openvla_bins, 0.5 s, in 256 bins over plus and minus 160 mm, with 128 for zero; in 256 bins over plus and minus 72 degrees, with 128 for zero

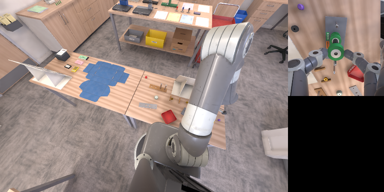R 469 134 803, -1 49 87, -63 68 -39, 35, tips 0 -31 176, 30 103 172, 0 28 178, -30 102 173. Base. Camera 1722, 0 -48 -88

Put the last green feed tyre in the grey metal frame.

128 142 154 128 128 128 33 128 127 128 128 128 128 128 130 129 128 129 127 128 128 128
